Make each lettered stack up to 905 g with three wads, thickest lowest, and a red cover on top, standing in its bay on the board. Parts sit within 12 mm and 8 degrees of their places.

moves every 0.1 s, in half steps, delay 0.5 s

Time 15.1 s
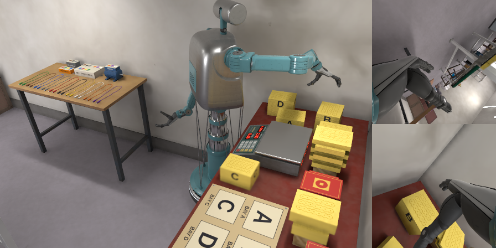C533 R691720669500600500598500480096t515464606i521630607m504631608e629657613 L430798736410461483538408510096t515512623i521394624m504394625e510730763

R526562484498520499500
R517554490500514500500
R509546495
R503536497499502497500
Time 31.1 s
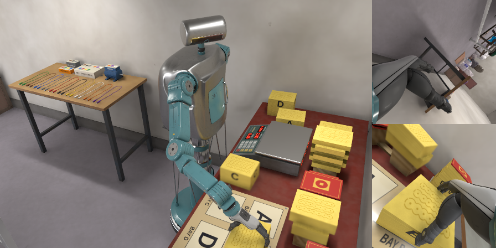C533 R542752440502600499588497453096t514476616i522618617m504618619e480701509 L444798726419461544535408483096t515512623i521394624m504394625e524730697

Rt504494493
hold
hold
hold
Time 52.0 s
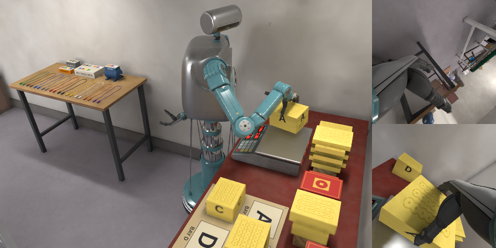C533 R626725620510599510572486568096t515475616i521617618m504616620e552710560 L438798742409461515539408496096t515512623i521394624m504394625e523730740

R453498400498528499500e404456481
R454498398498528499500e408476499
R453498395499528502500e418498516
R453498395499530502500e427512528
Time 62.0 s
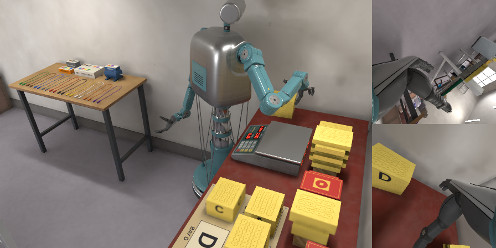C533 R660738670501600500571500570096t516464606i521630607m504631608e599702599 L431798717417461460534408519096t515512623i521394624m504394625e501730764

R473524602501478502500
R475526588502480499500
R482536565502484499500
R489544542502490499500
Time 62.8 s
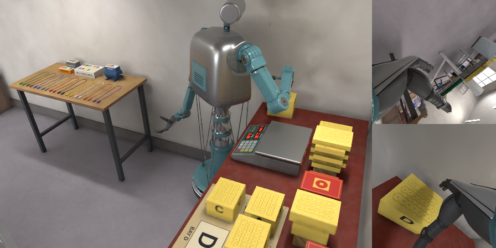C533 R649748714501600500544500590096t516464606i521630607m504631608e612719629 L431798717417461460534408519096t515512623i521394624m504394625e501730764

hold
hold
R500500500
Rt499503503i500497503m500497503
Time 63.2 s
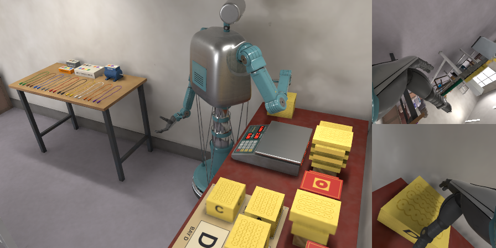C533 R648756718500600500541500591096t516464606i521630607m504631608e611721631 L431798717417461460534408519096t515512623i521394624m504394625e501730764

R500508500t499508507i500491507m500491507
R497514499503500501500t500511510i500488510m500488510
R496514495t500510508i500488509m500488509
R497510492t500508505i500488508m500488508
R498506494t500499500i500498501m500498501
Rt500503500i500493502m500497499
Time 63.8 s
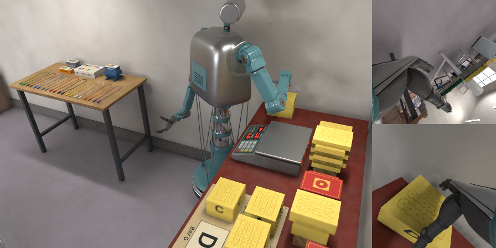C533 R648756718501600500541500591096t516464607i521630607m504630609e611721631 L431798717417461461534408519096t515512623i521394624m504394625e501730764

Rt500513505i499486504m500494499
Rt501521508i499481506m500491501
Rm500491502
Rt501523509i500481508m500489504
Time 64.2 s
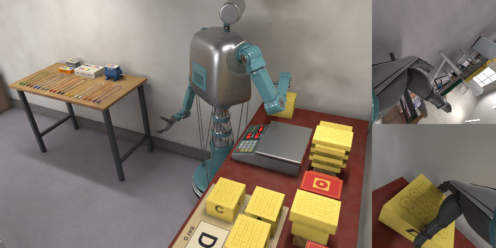C533 R647758718500600502541498591096t515473615i521620616m504619619e609722630 L431798717417461460534408519096t515512623i521394624m504394625e501730764

hold
Rt500523508
Rt500524508
hold
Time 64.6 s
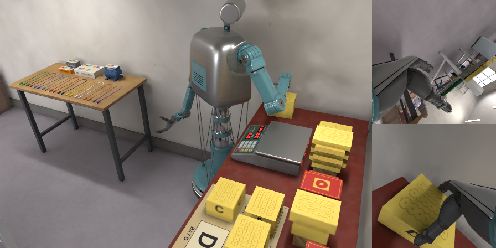C533 R647758718500600502541498591096t515475615i521617616m504617617e609722629 L431798717417461461534408519096t515512623i521394624m504394625e501730764

R499506498500502500500
R494498487509502495500
R487490473520500489500
R481486462527500487500
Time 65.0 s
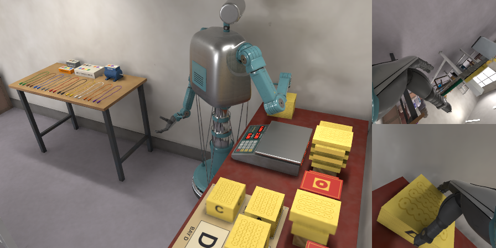C533 R647758717500600502541498591096t516474616i521617618m504616619e609721629 L431798717417461460534408519096t515512623i521394624m504394625e501730764

R481486462529500486500
R490476476518500492500
R501458491
R521432499501502497500
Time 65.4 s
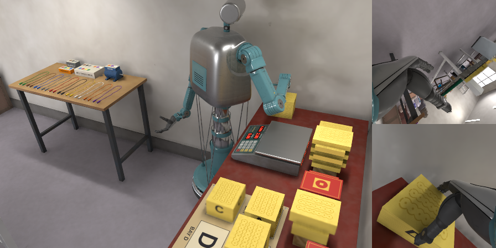C533 R646757715504599509542490590096t515476616i521618617m504617619e605720623 L431798717417461461534408519096t515512623i521394624m504394625e501730764

R534414495502506499500e534488501
R548408480502508499500
R558412464500510500500
R555418456500512500500
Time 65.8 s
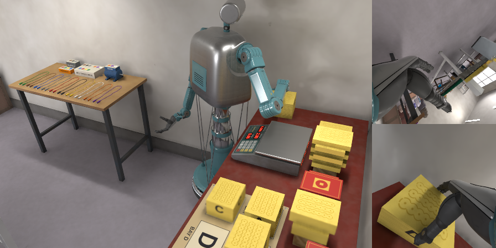C533 R644753710510597522541476588096t516476616i521617618m504617619e599716613 L431798717417461461534408519096t515512623i521394624m504394625e501730764

R546426453502512499500
R537438458501510497500
R529450467499506498500
R517470482500504500500
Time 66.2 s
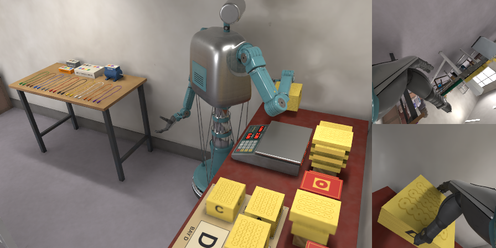C533 R652736707511597522544475586096t516476616i522617618m504617619e606713612 L431798717417461461534408519096t515512623i521394624m504394625e501731765

R506488494
hold
Rt499523508i499481506m501489502
B499499499
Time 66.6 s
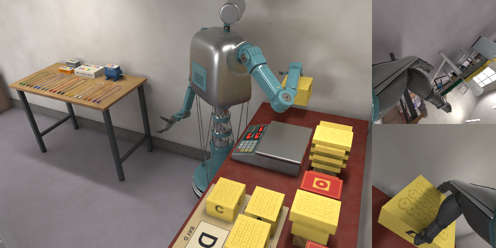C533 R662721697513597521551475582096t516476616i522617618m504617619e613701605 L431798717417461461534408519096t515512623i521394624m504394625e501730765

B495496492
B487489479
B476481463
B467475450
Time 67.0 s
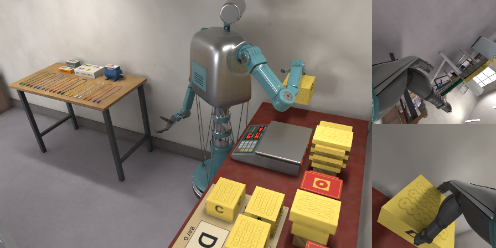C533 R663720697513597521552475582096t516476616i522617618m504617619e613701605 L431798717417461461534408519096t515512623i521394624m504394625e501730765

B461471440
R497496499 B457468433
B454466430
B454466431
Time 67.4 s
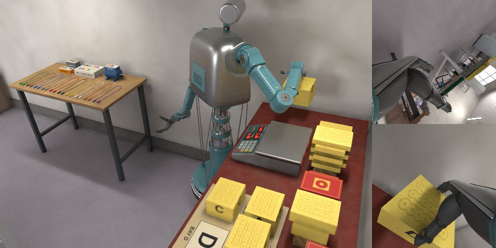C533 R661720688514597520555475579096t515475616i522616618m505616619e609701600 L430798718415461464535408518096t515512623i521394624m504394625e502730763

B457468435
Rt501524508i499483505m500490502 B462472442
B469477452
B478483465
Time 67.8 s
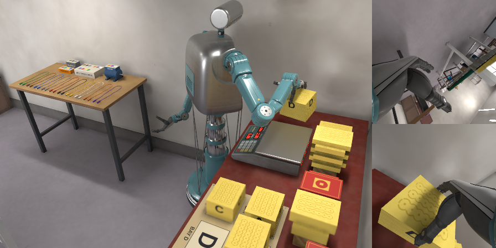C533 R644720646518597518569475568096t514475616i522616618m505616619e579701572 L423798719410461481538408510096t515512623i521394624m504394625e503730751

B488490480
B496496491
B497492489
B493481475
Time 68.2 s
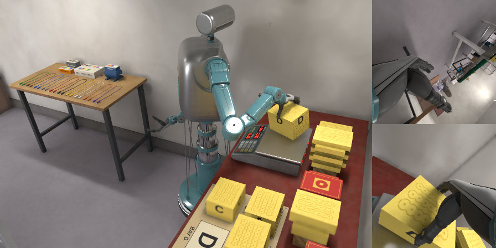C533 R617720604521597514582475552096t515475616i522616618m505616619e533701543 L416798722408461500539408502096t515512623i521394624m504394625e500730735

B486469460
B481459447
B478453438
B475449432
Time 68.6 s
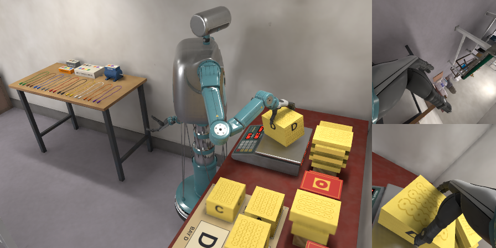C533 R611720596522597512584475548096t515475616i522616618m505616619e523701538 L415798723408461504539408501096t515512623i521394624m504394625e500730732

B474448430
B475448431
B477452436
B480458444
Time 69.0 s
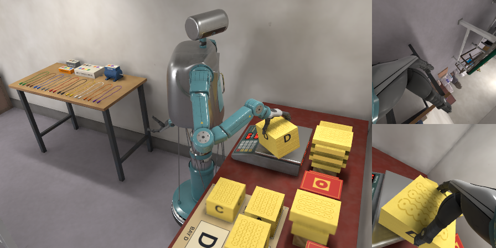C533 R594720570523597510590475537096t515475616i522616618m504616619e505701526 L417798721409461516539408496096t515512623i521394624m504394625e502730721

Rt501525508m500490502 B484467455
B489477468
B495488483
hold
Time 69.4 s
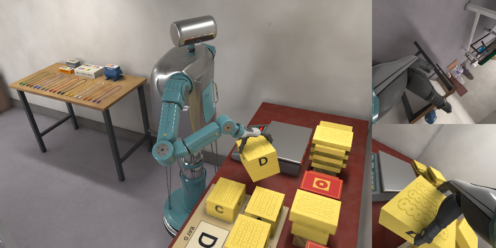C533 R556720527525597504596475515096t515475616i522616618m504616619e454701505 L419798716416461537537408486096t515512623i521394624m504394625e501730694

hold
hold
hold
hold
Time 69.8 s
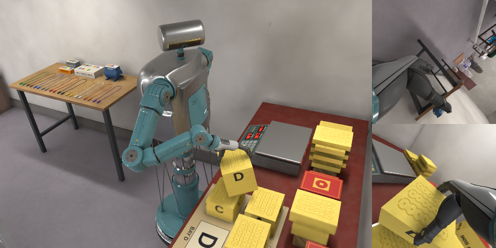C533 R536720512525597502597475504096t516475616i521616618m504616619e433701501 L419798714420461545535408483096t515512623i521394624m504394625e499730684

hold
hold
Rt499525508
hold
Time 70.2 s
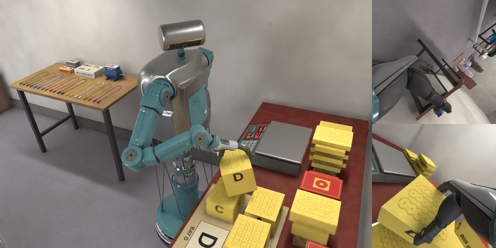C533 R537720513525597502597475505096t516475616i521616618m504616619e433701501 L420798714420461545535408483096t515512623i521394624m504394625e500730684

hold
R491488474500506500500
R479480444500514500500
R460476425500522500500
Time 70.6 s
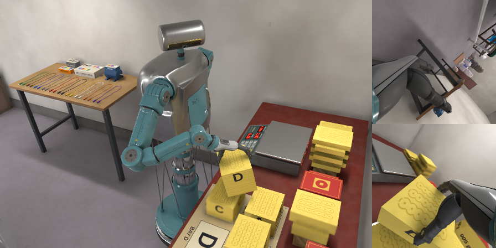C533 R537720513525597502597475505096t516475616i521616618m504616619e433701501 L420798714420461545535408483096t515512623i521394624m504394625e499730684

R441474419500526500500e440482517
R424478427499526498500
R411488433499526498500
R404502437500528500500
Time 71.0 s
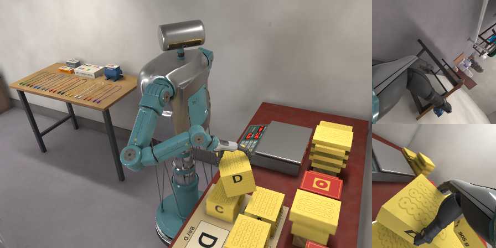C533 R535718507525597500597475500096t516475616i521616618m504616619e431698500 L420798714420461545535408483096t515512623i521394624m504394625e499730684

R404516437499528502500
R413530436499528502500
R424546433499526502500
R446568438500520500500
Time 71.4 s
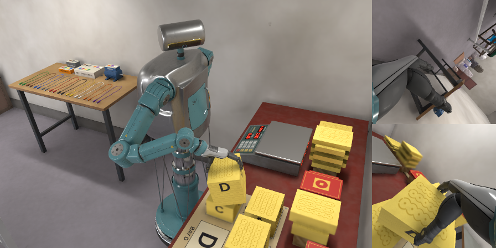C533 R520715491526596496595474482096t515475616i521616618m504616619e417697508 L420798714420461545535408483096t515512623i521394624m504394625e499730684

R466586446498516499500
R484592457498512499500
R491588468500508500500
R496576480500506500500
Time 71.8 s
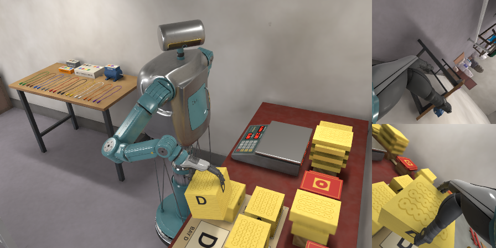C533 R503719479524597492590474465096t515475616i521616618m504616619e409701519 L420798714420461545535408483096t515512623i521394624m504394625e499730684

R499564489
R501544496
R502530499499500502500
R514520494505500512500
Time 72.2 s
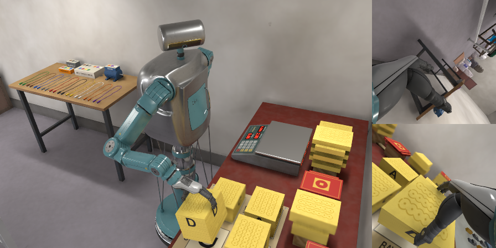C533 R497740467523597489586474455096t515475616i521616618m504616619e409708527 L420798714420461545535408483096t515512623i521394624m504394625e499730684

R529512486512500522500
R535512481515500527500
R532512483515500527500
R517508491509502517500
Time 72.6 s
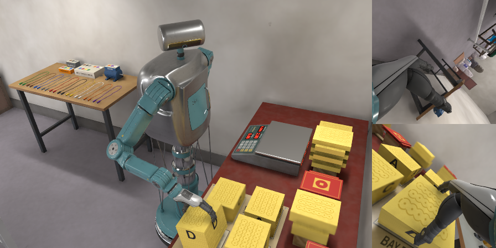C533 R497752465522597489585475454096t515475616i521616618m504616619e411710528 L420798714420461545535408483096t515512623i521394624m504394625e499730684

R505502497
hold
hold
R500502500t500520508i499487505m500492502
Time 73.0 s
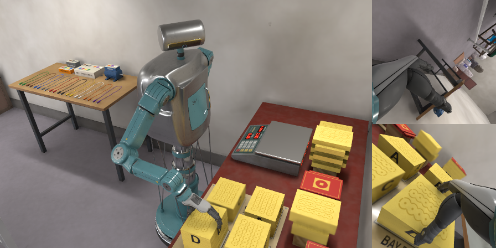C533 R503755462504600499588496453096t515476617i521617617m504616619e421709515 L420798714420461545535408483096t515512623i521394624m504394625e499730684

Rt499506503i500496502m500498501
R500500500499500502500t499500500i500501500m500501500
Rt500500499i500501499m500501499
Rt502498498i500502498m500502498
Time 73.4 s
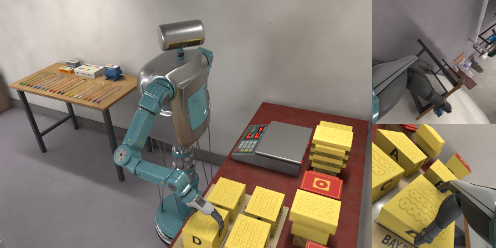C533 R503755462502600500588498452096t515475616i521617617m504616619e422708514 L420798714420461545535408483096t515512623i521394624m504394625e499730684

Rt500497498i500502498m500502498
Rt497495496i500505496m500507495
Rt498491490i500510491m500510491
Rt500492492i500509493m500509492
Rt502496495
